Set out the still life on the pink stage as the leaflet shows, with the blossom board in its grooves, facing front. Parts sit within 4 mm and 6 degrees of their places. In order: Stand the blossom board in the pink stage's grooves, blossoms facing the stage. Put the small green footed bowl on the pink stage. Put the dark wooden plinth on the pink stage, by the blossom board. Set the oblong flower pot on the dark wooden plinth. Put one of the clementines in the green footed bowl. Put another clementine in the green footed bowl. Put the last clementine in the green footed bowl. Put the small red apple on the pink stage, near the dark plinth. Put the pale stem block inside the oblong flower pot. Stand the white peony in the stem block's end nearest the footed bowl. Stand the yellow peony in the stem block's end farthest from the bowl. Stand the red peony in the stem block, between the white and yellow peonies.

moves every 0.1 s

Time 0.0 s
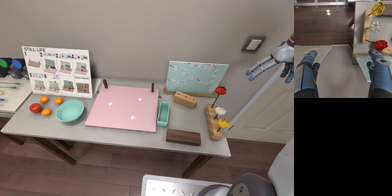C551 R637602365500600500400500509126t518426647i518574647m482574647r482426647e591491299

hold
Rt500498499i500503499m500503499r500497499
Rt500490495i500510495m500510495r500490495
Rt500481488i500520489m500520489r500480489
Rt500476483i500524484m500524484r500476484
Rt500481485i500520486m500520486r500480486
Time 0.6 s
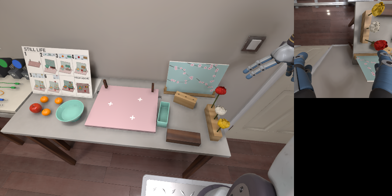C551 R637602365500600500400500509126t518404633i518594635m482594635r482406635e591491299

Rt500491491
hold
Rt500500499
hold
R499493500500503500500t500504503i500496502m500496502r500504502
R497483500500509500500t500507506i500492505m500492505r500508505
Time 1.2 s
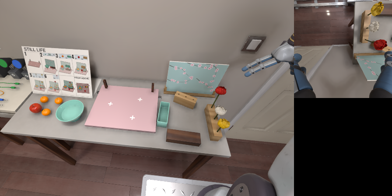C551 R637600365500600500401500512126t518401629i518600630m482600630r482400630e591490299

R490474499500514500500t500510509i500489507m500489507r500511507
R480473498500518500500t500511509i500488507m500488507r500512507
R470480497500519500500t500511508i500489507m500489507r500511507
R463492496500520500500t500511508i500490507m500490507r500510507
R460502497500520500500t500511507i500490507m500490507r500510507
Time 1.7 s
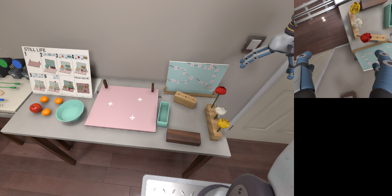C551 R624592364501600500410501543126t518418642i518584641m482584641r482416641e583484293

R460508498500520501500t500510506i500489507m500489507r500511507
R461511502500520501500t500509504i500488505m500488505r500512505
R462512506500520501500t500507502i500488503m500488503r500512503
R463511513500520500500t500506500i500488501m500488501r500512501
R465511518500520500500t500504500i500490500m500490500r500510500
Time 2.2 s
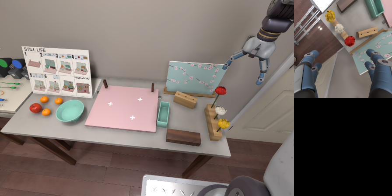C551 R605597367501600500430500571119t518431647i518566647m482566647r482434647e575482294

R467511524500520500500t500504500i500490500m500490500r500509500
R470510527500520501500t500505500i500490500m500490500r500510500
R474509530500520501500t500508500i500490500m500490500r500511500
R476509532500520500500t500510500i500489500m500489500r500511500
R477508534500520500500t500510500i500489500m500489500r500511500
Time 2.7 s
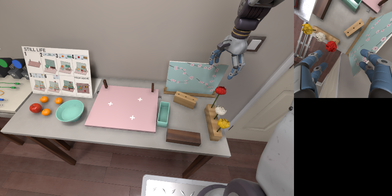C551 R591602381501600499458501591093t518442647i518551647m482551647r482449647e570487304

R478508535501520500500t500509500i500488500m500488500r500511500
R479508534501520500500t500508500i500488500m500488500r500512500
R479508534501520500500t500509500i500488500m500488500r500512500
R478508535500520500500t500509500i500488500m500488500r500512500
R478507534500520500500t500510500i500488500m500488500r500512500
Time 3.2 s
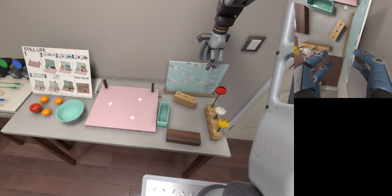C551 R580605399501600499492501600061t518456647i518533647m482533647r482466647e566496316

R481507531500518500500t500509500i500488500m500488500r500512500
R485505525501514500500t500509500i500493500m500493500r500511500
R490504516501509500500t500510500i500495500m500495500r500505500
R495502507t500511500i500496500m500496500r500504500
R499500502t500511500
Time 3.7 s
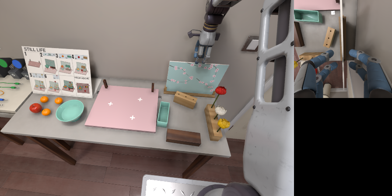C551 R575608408501600500510500599035t518471647i518523647m482523647r482478647e563504324

Rt500504498i500493498m500493498r500507498
Rt500513496i500480493m500480493r500520493
R500502499t500503500i500501500m500501500r500499500
R501510499t500505499i500496499m500496499r500504499
R501517500t500497502i500511503m500511503r500489503
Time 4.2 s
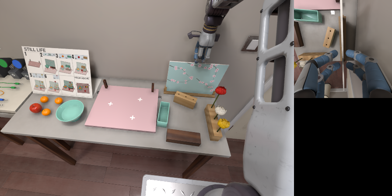C551 R575610408501600500510500600018t518481645i518515645m482515645r482486645e563504324

R501522500r500493502
R500520500i500506502m500506502
R500517499
R500513499
hold
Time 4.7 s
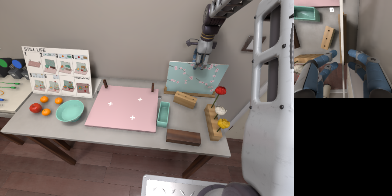C551 R575618407501600500510500600027t518478647i518521647m482521647r482479647e563508327

R500502500
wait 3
Rt500504500i500496500m500496500r500504500
Rt500505500i500495500m500495500r500505500
Rt500505500i500495500m500495500r500505500
Rt500505500i500495500m500495500r500505500
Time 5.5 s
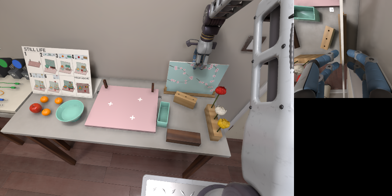C551 R575618407501600500510500600018t518483647i518517647m482517647r482483647e563508327

Rt500505500i500495500m500495500r500505500
Rt500505500i500495500m500495500r500505500
Rt500505500i500495500m500495500r500505500
Rt500505500i500495500m500495500r500505500
Rt500505500i500495500m500495500r500505500
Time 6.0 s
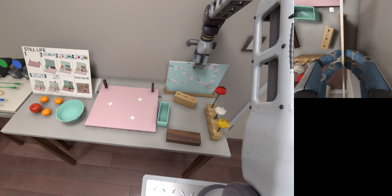C551 R575618407501600500510500600004t518490647i518511647m482511647r482489647e563508327

Rt500505500i500494500m500494500r500505500
R500494500t500501499i500498499m500498499r500502499
R500484500t500510495i500484492m500484492r500515493
R500473500t500519489i500472483m500472483r500527484
R500468500t500525485i500466477m500466477r500534477
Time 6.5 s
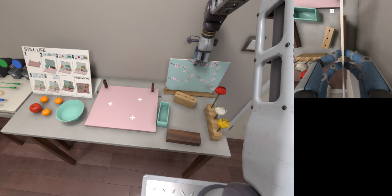C551 R575613407501600500510500600000t518492646i518508646m482508646r482492646e563505325

R500466500t500524486i500467478m500467478r500533478
R500465500t500523486m500468479r500532479
R491468501
R476472501
R459479502
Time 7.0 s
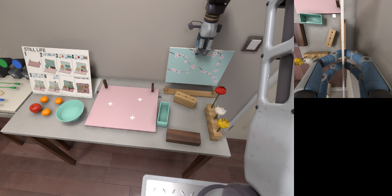C551 R571597408501600500510500600000t518493646i518508646m482507646r482493646e561500320

R448486502
R442493502
R440496502
R440497503
R440498503
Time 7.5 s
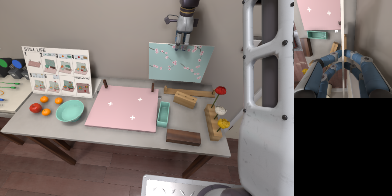C551 R543592409501600500510500600000t518493646i518508646m482507646r482493646e548499320

R440497503
R440497502
R441497502
R441497502
R441497502
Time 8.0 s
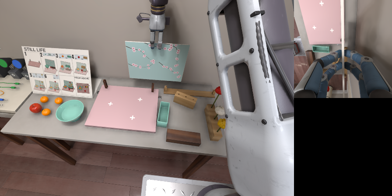C551 R516591410501600500510500600000t518493646i518508646m482507646r482493646e533503322

R440497502
R440498503
R440500503
R445504502
R452510501
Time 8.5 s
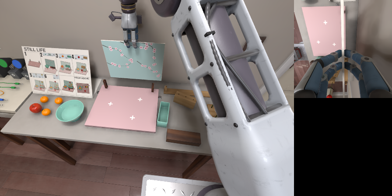C551 R483591411501600500510500600000t518493646i518508646m482507646r482493646e518514325

R466514501
R481516501
R493511501
R498506501
hold
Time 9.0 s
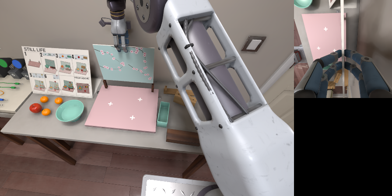C551 R474596412501600500510500600000t518493646i518508646m482507646r482493646e513521327

hold
hold
R500501501
R499502501501499500500
R499503501
hold
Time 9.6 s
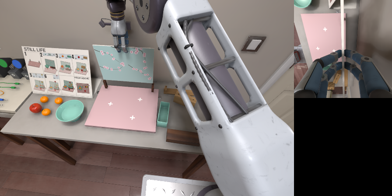C551 R473597412501600501509499600000t518493646i518508646m482507646r482493646e513521327

hold
hold
hold
R501501500
R501502500
R501504500
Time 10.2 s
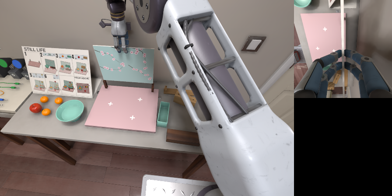C551 R474598412501600501509499600000t518493646i518508646m482507646r482493646e513521327

R500505500
R500506500
R500505500
R500503500
hold
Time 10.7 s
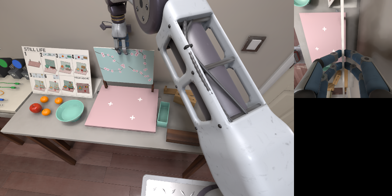C551 R474600412501600501509499600000t518493646i518508646m482507646r482493646e513521327

hold
R500500500
hold
R500505500
R500512500
R500520500
R500523500
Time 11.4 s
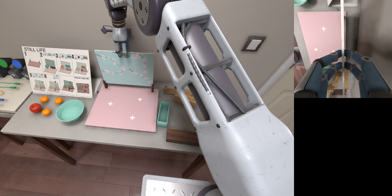C551 R474604412501600501509499600000t518493646i518508646m482507646r482493646e512523328

R500524501
R500524501
R501522500
R500516500
R500510500
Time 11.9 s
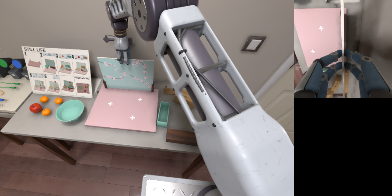C551 R474616413501600501509499600000t518493646i518508646m482507646r482493646e511526330

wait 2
Rt500517491i500474486m500475486r500525486
Rt500506497i500491496m500491496r500509496
Rt500499500i500500501m500500501r500500501
Ri500501500m500501500r500499500
hold
Rt500500499i500500499m500500499r500500499
Rt500497499i500502499m500502499r500498499
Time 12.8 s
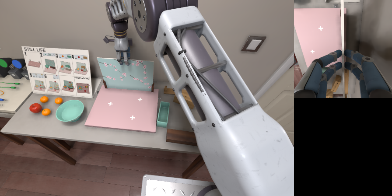C551 R474616413501600501509499600003t518491646i518510647m482510646r482490646e511527330

Rt500492500i500507500m500507500r500493500
Rt500490501i500510500m500510500r500489500
Rt500493501i500507500m500507500r500492500
Rm500504500r500496500
hold
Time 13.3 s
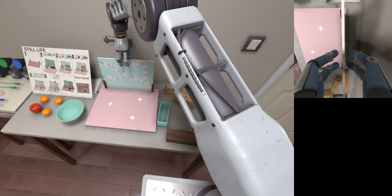C551 R474616413501600501509499600021t518481646i518519646m482518646r482481646e511527330

R500499500
R500493500
R500486500
R500479500
R500476500
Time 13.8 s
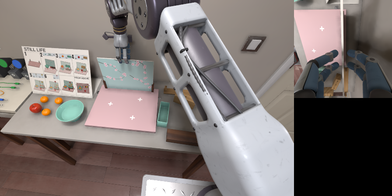C551 R474611412501600501509499600021t518481646i518519646m482519646r482481646e512525329

R500478500
R500484500
R500492500
hold
hold
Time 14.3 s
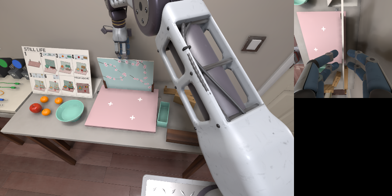C551 R474605413501600501509499600021t518481646i518519646m482519646r482481646e512523328

hold
hold
B500502500
B500508500
B500517500
B500528500
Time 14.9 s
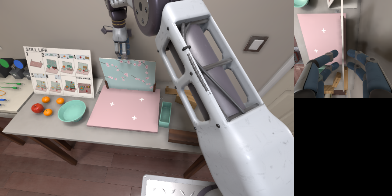C551 R474605413501600501509499600021t518481646i518519646m482519646r482481646e513523328

B500537500
B500546500
B501554500
B501561500
B500567500
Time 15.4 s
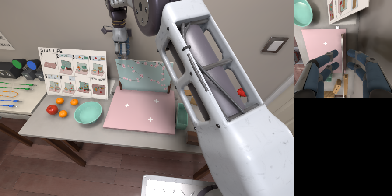C551 R474605412501600501509499600021t518481646i518519646m482519646r482481646e515523328

B500571499
B501574499
B500575500
R500500500 B500575500
B501573500
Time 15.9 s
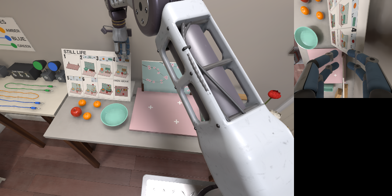C551 R474605413501600501509499600021t518481646i518519646m482519646r482481646e516523328

B501570499
B500566500
B500561500
B500555500
B500547500
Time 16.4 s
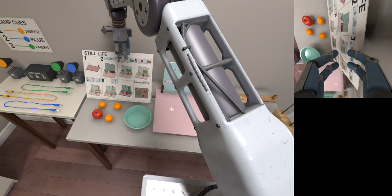C551 R474605413501600501509499600021t518481646i518519646m482519646r482481646e515523328

B500538500
B500528500
B500518500
B500508500
hold
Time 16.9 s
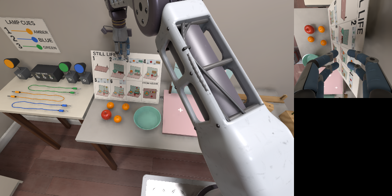C551 R474605413501600501509499600021t518481646i518519646m482519646r482481646e512523328

hold
hold
hold
R503504490500498500500t500498500i500502500m500502500r500498500
R507508479500496500500t500494500i500506500m500506500r500494500
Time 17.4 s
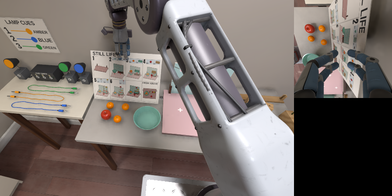C551 R474606410501600501507499600023t518480646i518520646m482520646r482480646e512522327

R511512464500494500500t500491500i500509500m500509500r500491500
R514516456500492500500t500490500i500511500m500511500r500489500
R516518449500491500500t500489500i500512500m500512500r500488500
R517518448499490500500t500489500i500512500m500512500r500488500
R518519447499490500500t500489500i500512500m500512500r500488500
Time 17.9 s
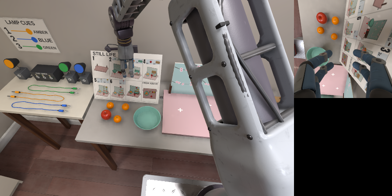C551 R482614387500600501493499600055t518464647i518535646m482535646r482465646e517504316

R519521448499490500500t500489500i500512500m500512500r500488500
R521523449499491500500t500489500i500512500m500512500r500488500
R523524451499491500500t500489500i500512500m500512500r500488500
R525526454499491500500t500489500i500512500m500512500r500488500
R527528457500490500500t500488500i500512500m500512500r500488500
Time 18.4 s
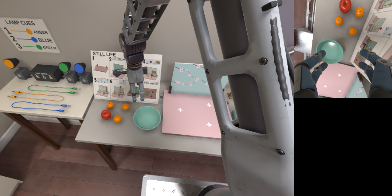C551 R493626363500600501476499597090t518447647i518553647m482553647r482447646e520493307

R528534462499490500500t500488500i500512500m500512500r500488500
R527538467499491500500t500489500i500511500m500512500r500489500
R521545475499491499500t500490500i500511500m500511500r500489500
R515545482500491499500t500492501i500511500m500511500r500489500
R508539491500493500500t500491499i500511498m500511498r500489498
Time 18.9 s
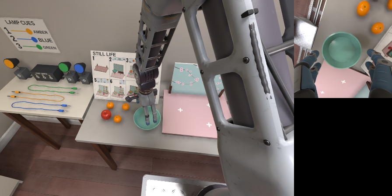C551 R504647349500600500461500592125t518430647i518571647m482572647r482429646e520498311

R504528496500496500500t500489496i500511496m500511496r500489496
R501515499500498500500t500487493i500511494m500511494r500489494
Rt500486492i500512493m500511493r500488493
Rt500490494i500510494m500510494r500490494
hold
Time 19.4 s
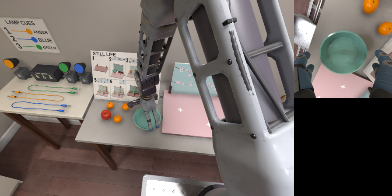C551 R504652348500600500458500591126t518413639i518586639m482586639r482414639e519502316

hold
R500500500m500501499
hold
R500502500
R501507501
R501512501
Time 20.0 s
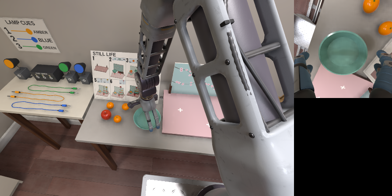C551 R504654349500600500458500591126t518411637i518589638m482589637r482411638e519503316

R502514501
R501513500
R501511501
R501509500
R501505500
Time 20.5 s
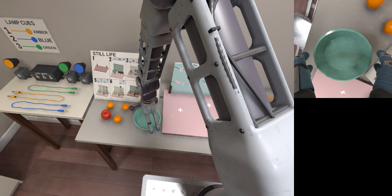C551 R505660349500600500458500591126t518411637i518589638m482589637r482411638e517508320

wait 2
Rt500504502i500496502m500497502r500503502
Rt500507504i500494504m500494504r500506504
Rt500506504i500494504r500506504
Rt500504503i500495503m500495503r500506504
Rt500503502i500495503m500495503r500505503
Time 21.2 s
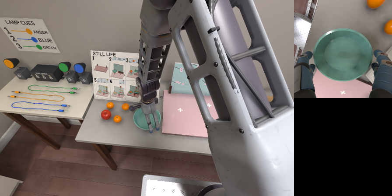C551 R505660349500600500458500591126t518417642i518583641m482583641r482417641e517508320

Rt500503502i500495503m500496503r500505503
Rt500503502m500496503r500505503
Rt500503502i500496503m500496503r500505503
Rt500503502i500501500m500494503r500502501
Rt500500499i500499501m500498501
Rt500505502i500490504m500490504r500511504
Rt500511503i500481506m500481506r500520506
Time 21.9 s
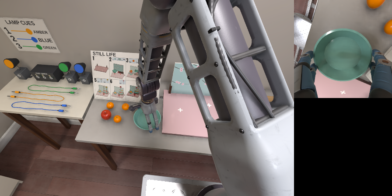C551 R505660349500600500458500591126t518421644i518578645m482577645r482422645e517508320

R500498500t500515505i500476507m500475507r500526507
R500490500m500477506
R503481502500499500500
R515476507500497500500
R529478513500495500500
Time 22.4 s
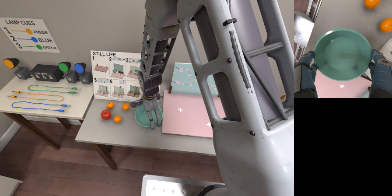C551 R509653351500600500456500590126t519422644i518577645m482576645r482423645e520503317

R543485518500494500500
R550493521500493500500
R554500522500492500500
R553501522500492500500
R553501522500492499500
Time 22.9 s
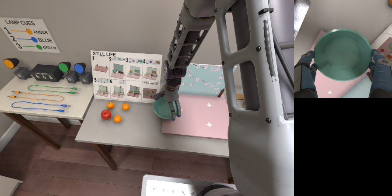C551 R534650361499600500445500583126t519422644i518577645m482576645r482423645e538502321

R552502522500493499500
R546502520500494499500
R539501516500495500500
R528500512500496500500
R519500508500497500500
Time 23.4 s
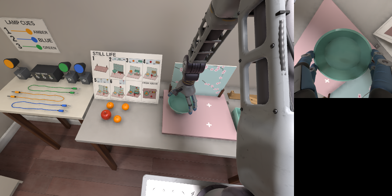C551 R553651369500600500437500578126t519422644i518577645m482576645r482423645e552505325

R509500504
hold
R500499500501500499500
hold
hold
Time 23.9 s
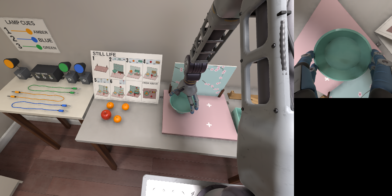C551 R555651370501600500436500577126t519422644i518577645m482576645r482423645e554505326

R500500500
R500503500
R500507500
R500508500
R500507500t499514505i500479506m500479506r500526507
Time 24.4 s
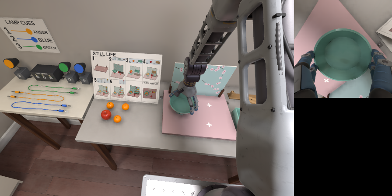C551 R555654370501600500436500577126t519422644i518577645m482576645r482423645e554507327

R500504500
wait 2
Rt500511504i500484505m500484505r500519506
Rt500504501i500495502m500495502r500506502
Rt500499500i500501500m500501500r500499500
hold
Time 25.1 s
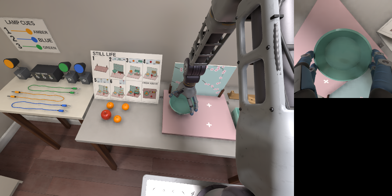C551 R555655370501600500436500577126t518421644i518579644m482579644r482422644e554508328

Rt500499500i500500499m500500499r500499500
R500500500t500499499i500500499m500500499r500500499
Rt500497498i500502498m500502498r500497498
Rt500493495i500507495m500507495r500493494
Ri500508495m500508495r500491494
Rt500496497i500505497m500506497r500495496
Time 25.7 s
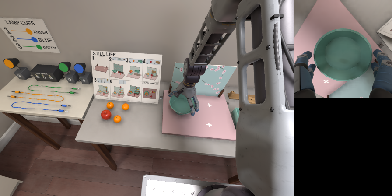C551 R555655370501600500436500577126t518415640i518584640m482584640r482416640e554508328

Rm500502499r500498499
hold
R500499500
R500491500
R500483500
R500480500
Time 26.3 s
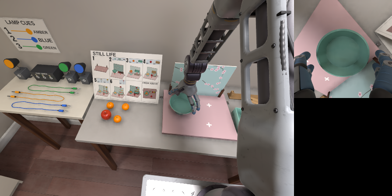C551 R555650370501600501436500577126t518413639i518586639m482586639r482414639e554505326

R500483500
R500489500
hold
hold
hold
B500503500
